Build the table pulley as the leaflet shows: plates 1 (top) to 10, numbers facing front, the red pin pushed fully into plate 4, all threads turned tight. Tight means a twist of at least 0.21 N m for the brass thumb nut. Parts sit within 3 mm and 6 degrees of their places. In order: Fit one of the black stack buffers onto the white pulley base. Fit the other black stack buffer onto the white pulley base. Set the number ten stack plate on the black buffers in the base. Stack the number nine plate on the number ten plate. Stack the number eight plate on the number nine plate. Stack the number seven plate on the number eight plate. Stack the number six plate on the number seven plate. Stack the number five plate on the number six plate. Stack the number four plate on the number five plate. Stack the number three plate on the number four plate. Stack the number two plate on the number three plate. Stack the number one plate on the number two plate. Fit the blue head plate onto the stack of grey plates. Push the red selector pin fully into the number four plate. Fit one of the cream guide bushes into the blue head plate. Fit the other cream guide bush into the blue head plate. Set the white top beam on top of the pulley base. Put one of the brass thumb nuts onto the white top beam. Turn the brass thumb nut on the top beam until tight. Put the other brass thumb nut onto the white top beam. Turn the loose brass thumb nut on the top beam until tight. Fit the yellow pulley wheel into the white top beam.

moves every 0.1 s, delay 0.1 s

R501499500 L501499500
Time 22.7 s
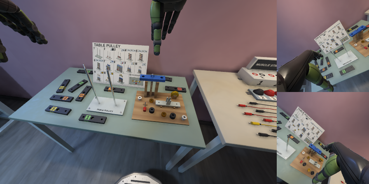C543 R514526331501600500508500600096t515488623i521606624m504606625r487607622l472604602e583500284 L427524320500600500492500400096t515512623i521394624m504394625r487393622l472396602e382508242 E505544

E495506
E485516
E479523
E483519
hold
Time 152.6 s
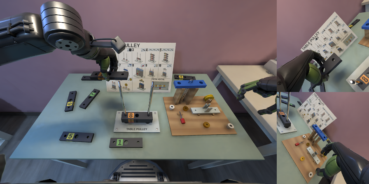C548 R601575304500600500458499591053t515513624i523580625m506581625r490541566l478539559e632556216 L477559333497600504480503402034t514480624i524430625m506433625r490457556l478458551e400525296 E500549

L535464472500497500500e538465508
L533478470500497500500e535472506
L527491472e529480505
L516501480e519490503
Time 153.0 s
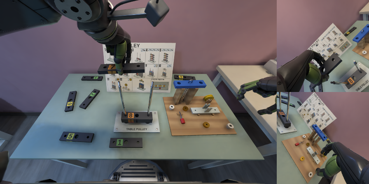C548 R600575304500600501458499591053t515513624i523580625m506581625r490541566l478539559e632556216 L492547321497600505485504401034t514480624i524430625m506433625r490457556l478458551e415513299 E500549

L507503490e509496502
L501503498e504500501
hold
hold
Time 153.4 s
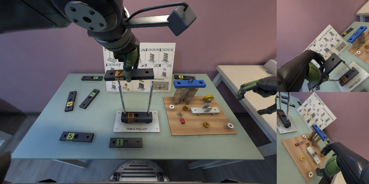C548 R600575304500600501458499591053t515513624i523580625m506581625r490541566l478539559e632556216 L495549317497600505485504401034t514480624i524430625m506433625r490457556l478458551e417512300 E500549

hold
L504498497501500502500
L509499494502499504500
L512502493503499505500
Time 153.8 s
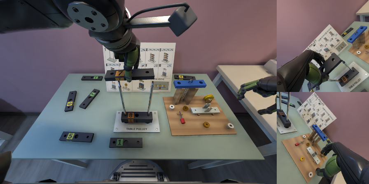C548 R600575304500600501458499591053t515513624i523580625m506581625r490541566l478539559e632556216 L497549316495600505485505401034t514480624i524430625m506433625r490457556l478458551e421511300 E500549

L511506494502500504500
L506511496501500502500
L500514499
L498513500
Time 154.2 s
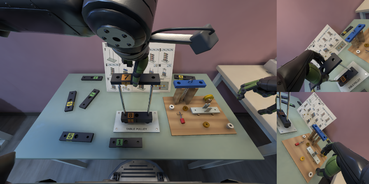C548 R600575304499600501458499591053t515513624i523580625m506581625r490541566l478539559e632556216 L500553314490599508485506401034t514480624i524430625m506433625r490457556l478458551e426510302 E500549

L499509500
hold
hold
L499498499
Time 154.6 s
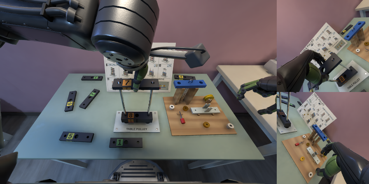C548 R600575304500600501458499591053t515513624i523580625m506581625r490541566l478539559e632556216 L500557314490599508485507401034t514480624i524430625m506433625r490457556l478458551e426512303 E500549

hold
hold
hold
L499499500
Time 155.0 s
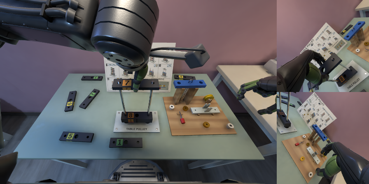C548 R600575304500600501458499591053t515513624i523580625m506581625r490541566l478539559e632556216 L500557314490599508485507401034t514480624i524430625m506433625r490457556l478458551e426512303 E500549

L499500500
L499501499
L499502499
L499502500
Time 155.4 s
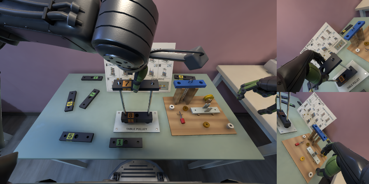C548 R600575304500600501458499591053t515513624i523580625m506581625r490541566l478539559e632556216 L500558314490599508485507401034t514480624i524430625m506433625r490457556l478458551e426512303 E500549

hold
hold
hold
hold
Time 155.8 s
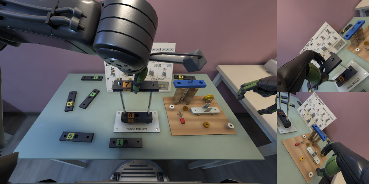C548 R600575304500600501458499591053t515513624i523580625m506581625r490541566l478539559e632556216 L500559314490599508485506401034t514480624i524430625m506433625r490457556l478458551e426512303 E500549

hold
L498497499
hold
hold
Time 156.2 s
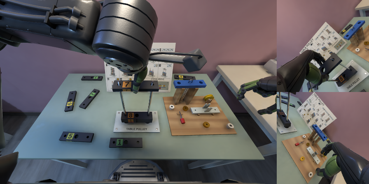C548 R600575304500600501458499591053t515513624i523580625m506581625r490541566l478539559e632556216 L500559314490599508485507401034t514480624i524430625m506433625r490457556l478458551e426512303 E500549

hold
L499504500
L499513499
L499525499
L498536499
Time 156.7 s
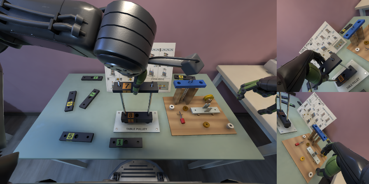C548 R600575304500600501458499591053t515513624i523580625m506581625r490541566l478539559e632556216 L500563314490599508485507401034t514480624i524430625m506432625r490457556l478458551e426515305 E500549

L498542499e506518511
L498544498e508518511
L498545498e509521511
L498545498e510524511
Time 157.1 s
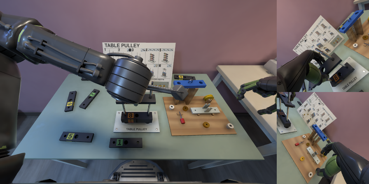C548 R600576304500600501458499591053t515513624i523580625m506581625r490541566l478539559e632556216 L500579314490599508485507401034t515480624i524430625m506432625r490457556l478458551e428522308 E500549

L498545498e510526511
L498542498t502470491m500516494e511526509
L498536498e509523507
L498528498e507518505
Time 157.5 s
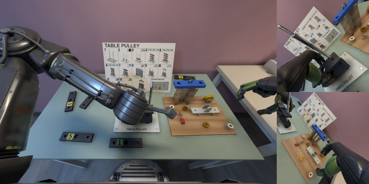C548 R600576303500600500458499591053t515513624i523580625m506581625r490541566l478539559e632556216 L500601314490599509485507401034t515479624i524429625m507432625r490457556l478458551e433535313 E500549

L498518498e505511503
L498509498
L498504498
hold
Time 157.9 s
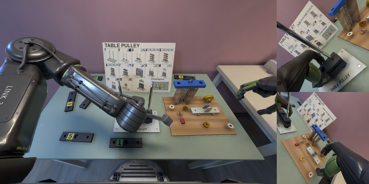C548 R600576304500600500458499591053t515513624i523580625m506581625r490541566l478539559e632556216 L500607314490599509486507401034t515479624i524429625m507432626r490457556l478458551e434538314 E500549

hold
hold
L499500498t500478494i499512498m499513495
Lt500492499i500504500m499505499
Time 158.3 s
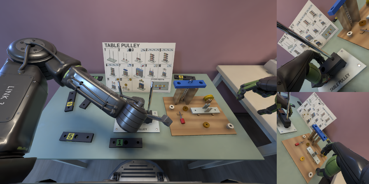C548 R600576303500600500458499591053t515513624i523580625m506581625r490541566l478539559e632556216 L500608314490599509486507401034t515479624i524429625m507432626r490457556l478458551e434538314 E500549

Lt500501500i500499500m500499500
Lt500503500i500497500m500497500
Lt500505499i500496499m501495499
Lt500509500i500491499m500488499r500500503l501502502
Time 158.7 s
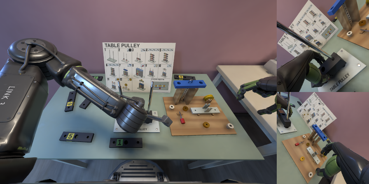C548 R600575304500600501458499591053t515513624i523580625m506581625r490541566l478539559e632556216 L500608314490599509485507401040t515481624i524426626m507428626r490457556l478458551e434538314 E500549

Lt500506500i500491499r500501504l500501503
Lt500503500i500496500m499494499r500502507l501502506
Lt500499500m499500500r500501504l500500504
Lr500499504l500500502
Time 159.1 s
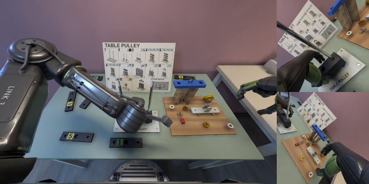C548 R600575304500600501458499591053t515513624i523580625m506581625r490541566l478539559e632556216 L500608314490599508485507401055t515488624i524418625m507418625r490459562l478460556e434538315 E500549

Li500501500r500500502l500500502
Lr500500502
hold
L499496499r500501501l501500501
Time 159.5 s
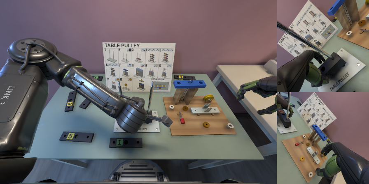C548 R600575304500600501458499591053t515513624i523580625m506581625r490541566l478539559e632556216 L500608314490599508485507401053t515487624i524419625m506419625r490459565l478460558e434538315 E500549

L502481494500500497500r500501501
L505465486499501495500
L504456472499501496500r500500501l500501501e507473493
L502453464t500502500i500498500m500498500e515465491
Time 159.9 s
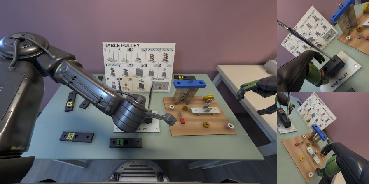C548 R600575304500600500458499591053t515513624i523580625m506581625r490541566l478539559e632556216 L502595307495600508485507401053t515487624i524419625m506419625r490460566l479461559e434531313 E500549

L499449480e500453483
L494445503499501501500i500499500e478458479
L488440515499500500500e465471478
L481441519499498499500
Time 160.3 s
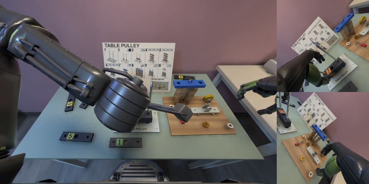C548 R600576304499600501458499591053t515513624i523580625m506581625r490541566l478539559e632556216 L499572305495600507484507401056t515488624i524418625m506418625r490460566l479461560e427515305 E500549

L469454523499496500500
L457471525500492500500
L449494525500486500500
L446512524500479500500
